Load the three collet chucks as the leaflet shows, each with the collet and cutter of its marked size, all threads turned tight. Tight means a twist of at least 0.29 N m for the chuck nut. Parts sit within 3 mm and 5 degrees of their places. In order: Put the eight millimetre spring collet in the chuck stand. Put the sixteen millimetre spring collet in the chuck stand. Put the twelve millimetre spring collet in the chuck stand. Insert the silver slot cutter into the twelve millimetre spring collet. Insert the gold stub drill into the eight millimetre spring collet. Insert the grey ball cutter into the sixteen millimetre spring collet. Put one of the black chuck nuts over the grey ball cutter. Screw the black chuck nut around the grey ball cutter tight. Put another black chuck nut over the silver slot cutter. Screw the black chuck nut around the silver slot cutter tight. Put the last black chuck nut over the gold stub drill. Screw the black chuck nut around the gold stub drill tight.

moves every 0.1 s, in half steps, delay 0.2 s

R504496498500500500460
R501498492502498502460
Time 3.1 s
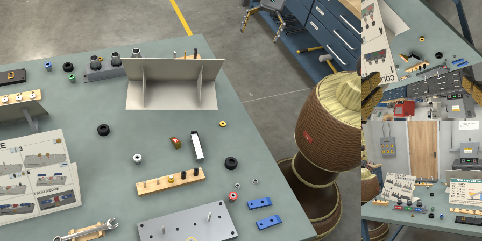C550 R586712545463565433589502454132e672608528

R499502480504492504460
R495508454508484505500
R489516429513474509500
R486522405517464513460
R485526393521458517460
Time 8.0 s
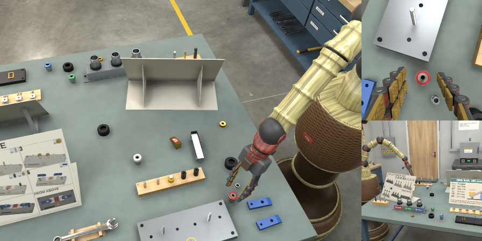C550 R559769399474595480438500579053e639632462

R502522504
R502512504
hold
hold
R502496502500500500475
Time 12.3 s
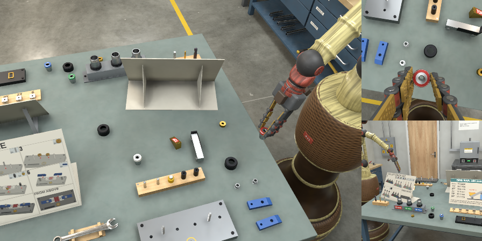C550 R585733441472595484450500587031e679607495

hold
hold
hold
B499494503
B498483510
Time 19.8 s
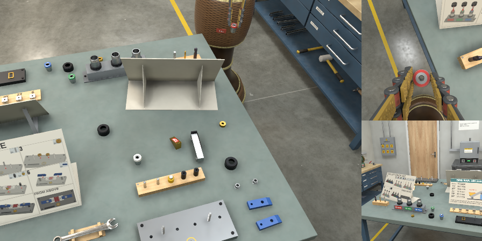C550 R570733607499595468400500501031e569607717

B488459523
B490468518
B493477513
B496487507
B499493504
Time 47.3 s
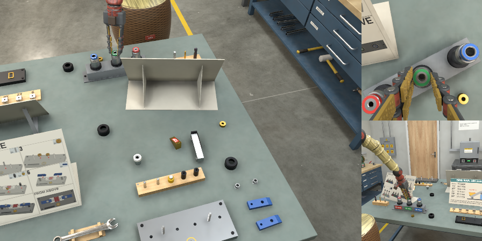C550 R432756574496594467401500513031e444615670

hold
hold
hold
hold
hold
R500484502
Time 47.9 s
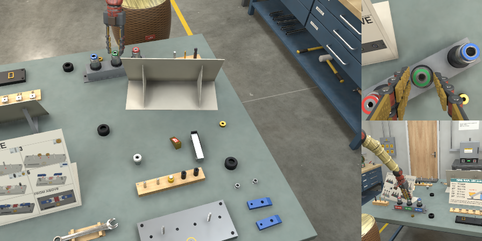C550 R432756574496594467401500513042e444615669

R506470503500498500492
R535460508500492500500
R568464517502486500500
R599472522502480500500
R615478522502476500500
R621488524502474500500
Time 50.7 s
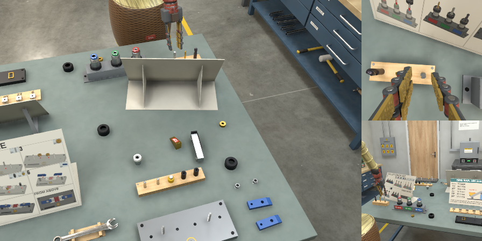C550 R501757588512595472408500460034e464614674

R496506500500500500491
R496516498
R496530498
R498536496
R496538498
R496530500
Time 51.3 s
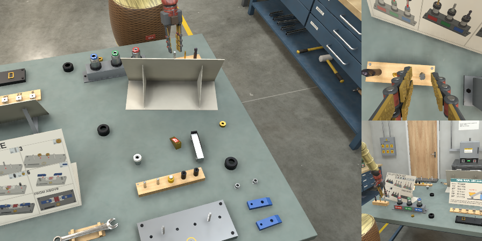C550 R501761588512595472408500460031e465616671

R496520502
R498510502
hold
hold
hold
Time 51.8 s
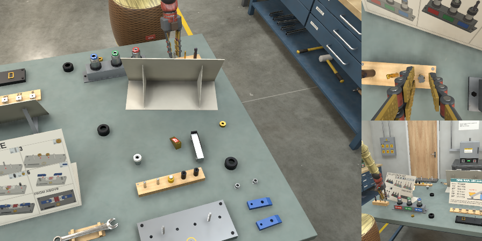C550 R501768587512595472408500460025e467619666

R496498502500500500475
hold
hold
hold
hold
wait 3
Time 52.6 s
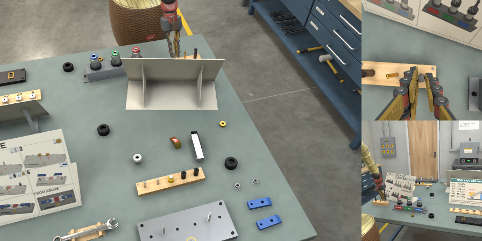C550 R501768587512595472408500460011e467619666

hold
hold
R498496500
hold
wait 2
R498484502
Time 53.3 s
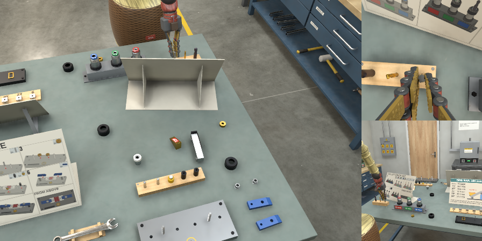C550 R501768587512595472408500460010e467619666

R498470502
R498448502
R498436500
R498440500
R496458500
R498478500
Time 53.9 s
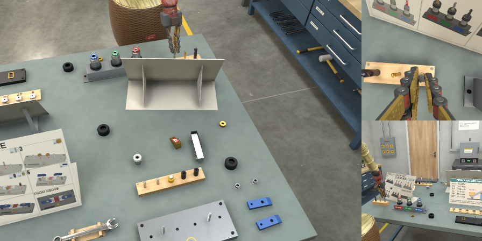C550 R501760587512595472408500460010e465616671

hold
hold
hold
R496496502
hold
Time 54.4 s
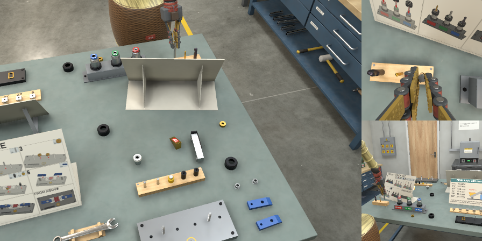C550 R501755587512595472408500460010e463614674

hold
hold
hold
R494482501
R486468499500502500500
R463446496500508500500
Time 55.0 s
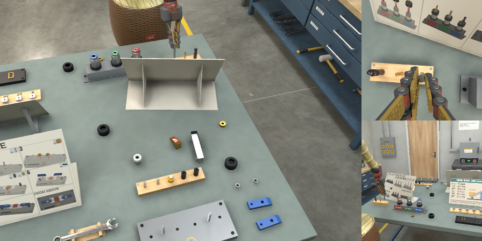C550 R501755587512595472408500460010e463614674

R437436492500514500500
R412434485500520500500
R396440483500524502500
R387448479500526502500
R383454478500526502500
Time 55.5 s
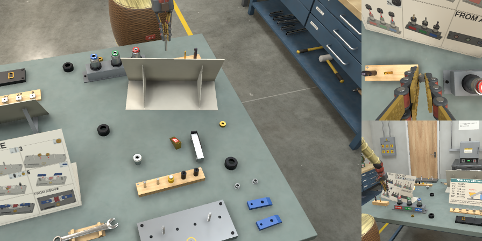C550 R488741585510595471405500470010e457610682

R381460478500526504500
R381464478500528504500
R381468480498528504500
R379474480500528504500
R386482482500526504500
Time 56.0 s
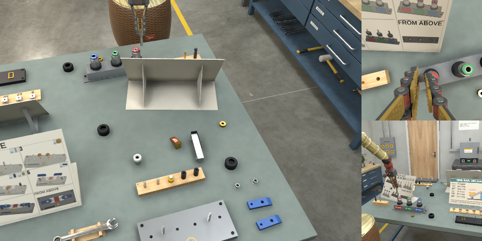C550 R459731579502595470400500492010e451607687

R398492482500522502500
R418508486498518502500
R437518490498514502500
R463524496
R484520500500504502500
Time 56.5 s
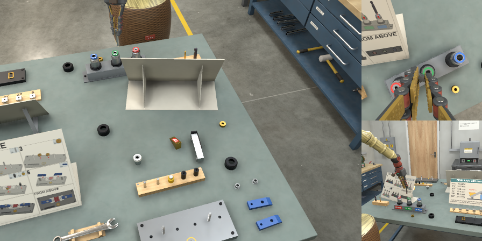C550 R435730574496595470401499510010e447607684

R496510502
R500502504
hold
hold
hold
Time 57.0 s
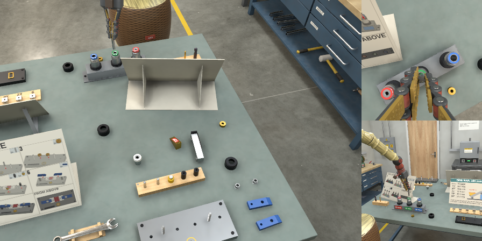C550 R431734574494595470401498513010e446609681

hold
hold
R502496502
R504496504
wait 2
R500496502
hold
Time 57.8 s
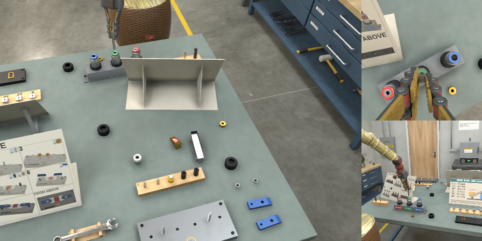C550 R432734574494595470401498513010e446609681

R500500502
R500504502500500502500
R500510502
R500514502
R500516504
R500516504
R500514504
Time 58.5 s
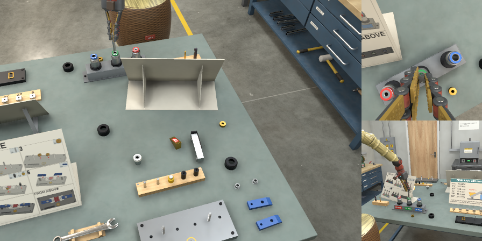C550 R432737574494595471401497513010e446609679

R500512502
hold
hold
R500496502
R500496502498500500500
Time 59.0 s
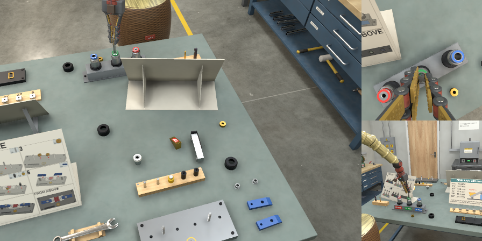C550 R432740574494595471401497513010e446610677

hold
hold
R500504502
R500514502
R500526502
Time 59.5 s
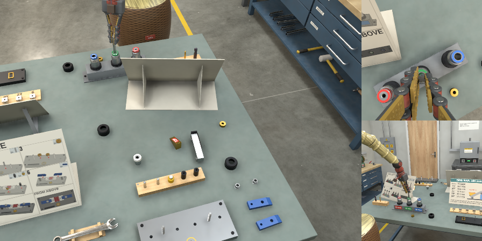C550 R432741574494595470401497513010e446610677

R500528502
R500528502
R500522502
R500516502
R500506502
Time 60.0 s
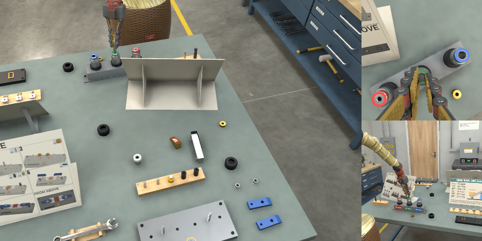C550 R432747574494595470401497513010e445612673

R500502502
hold
hold
R500502502500500500512
hold
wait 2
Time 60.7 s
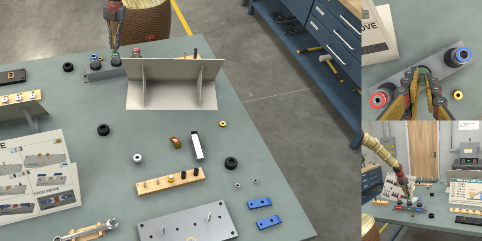C550 R432749574493595470401497513010e445613672

hold
hold
hold
R498494504
hold
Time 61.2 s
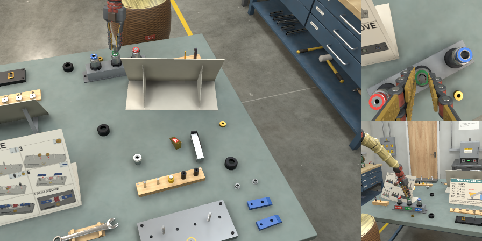C550 R432750574493595470401497513022e445613672

hold
hold
R500484502
R502466504500500500508
R511440505500498500500
R525426509500494500500
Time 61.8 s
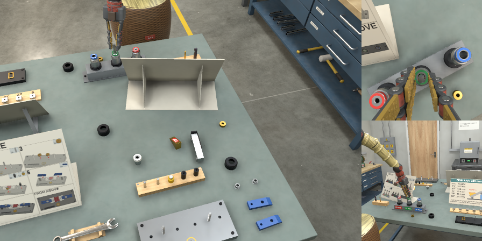C550 R432748574494595470401497513022e445613672

R560436514500488500500
R595462520500480500500
R617490524502476500500
R619502526502474498500
R619510526502472498500
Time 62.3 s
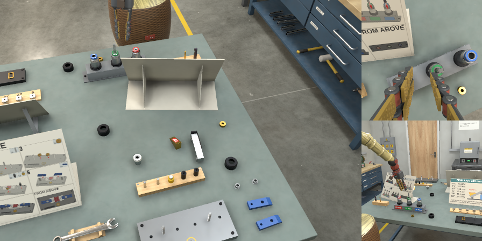C550 R445735577496595469400497503030e448608683

R618514528500472496500
R616520528502472496500
R615522526502472496500
R615528526502472496500
R615530526500472496500
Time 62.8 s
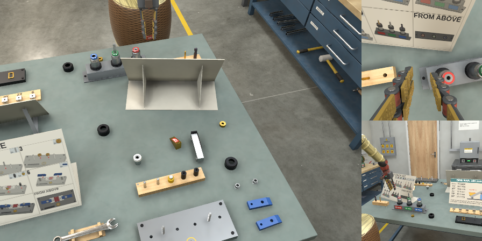C550 R475739583504595470402498481030e454608685

R613534525500474496500
R609536525502474498500
R597542522502476498500
R582544520502480496500
R560544516500486496500
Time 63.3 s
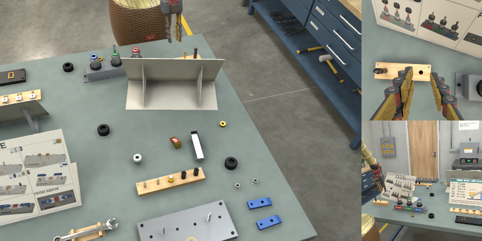C550 R503747589510596472409498459030e461611680

R539538512500490496500
R519532508
R506520503
R500510502
hold
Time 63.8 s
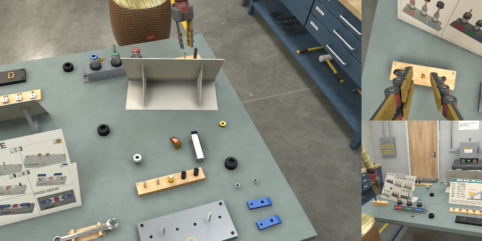C550 R515757591514595473413499451030e468615673

R498498502500498500500
hold
hold
R496504500500500500491
R492514501
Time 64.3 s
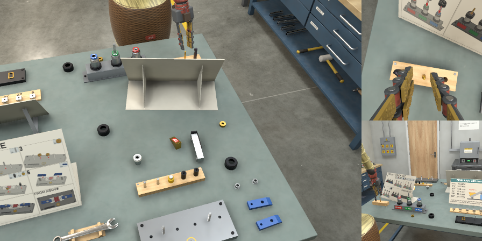C550 R515758592515595474413500450030e469616672

R492530501
R492538501
R494538501
R496530500
R498520502
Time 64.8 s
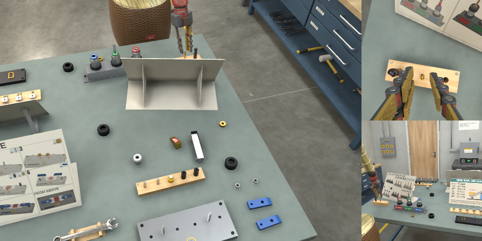C550 R514765591514595474413500450026e470618669

R498510502
hold
R496498500
R496498500500500500479
hold
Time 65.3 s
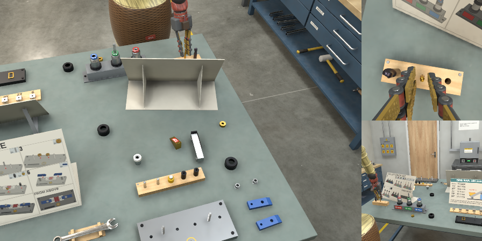C550 R514769591515595474413500450021e472620666

hold
hold
R498496502
hold
hold
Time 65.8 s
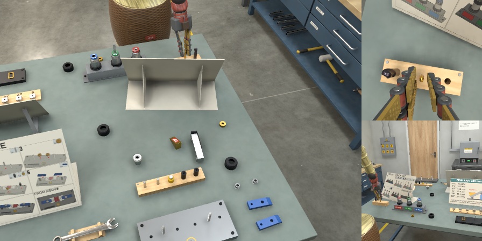C550 R514769591514595474413499450016e472620666

hold
hold
hold
hold
hold
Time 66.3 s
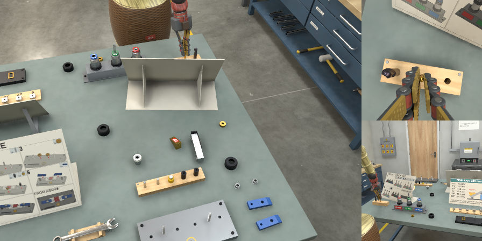C550 R514769591514595474413499450006e472620666

hold
hold
R496496500
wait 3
R496486502
R496472502
